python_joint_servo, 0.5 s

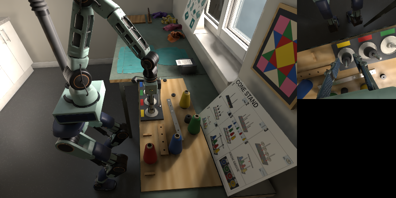R joints -33 18 -45 129 20 40 -25, 385 -45 78, 0 0 -100, 0 100 0, 52. Torso joints 276. Base. Camera 352 -696 727, 2 74 -67, 100 -6 -3
arm.servo_j([-0.583, 0.318, -0.786, 2.247, 0.345, 0.700, -0.444])
arm.gripper.move(0.052)
torso.move(0.276)
base.move(0.000, 0.000, 0.000)

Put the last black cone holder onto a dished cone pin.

arm.servo_j([-0.630, 0.246, -0.834, 2.205, 0.252, 0.789, -0.366])
arm.gripper.move(0.051)
